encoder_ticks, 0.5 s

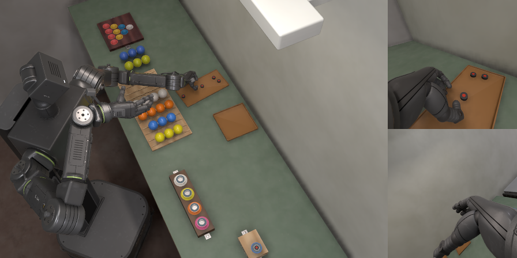R joints 119 29 -68 129 -116 62 -26, 345 113 585, 2 96 -28, 100 -3 -4, 81, tips 13 -10 103, 18 89 104, 3 90 105, -11 90 102, -24 88 86. L joints -21 37 23 100 -3 -71 118, 359 608 27, 51 18 -84, 34 -94 1, 18, tips 14 -18 91, 14 -61 92, 5 -36 62, -8 -34 55, -18 -33 50. Torso joints 818. Base. Camera 844 -605 1729, -21 48 -85, 94 34 -3
3398,2376,1269,3514,725,2754,1748,81,13,-10,103,18,89,104,3,90,105,-11,90,102,-24,88,86,1804,2473,2306,3190,2018,1239,3387,18,14,-18,91,14,-61,92,5,-36,62,-8,-34,55,-18,-33,50,818,0,0,2048

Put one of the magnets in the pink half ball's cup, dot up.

3399,2376,1270,3515,725,2754,1749,81,13,-10,103,18,89,104,3,90,105,-11,90,102,-24,88,86,1878,2470,2259,3091,1993,1284,3390,18,14,-18,91,14,-61,91,5,-36,62,-8,-34,55,-18,-33,50,818,0,0,2048
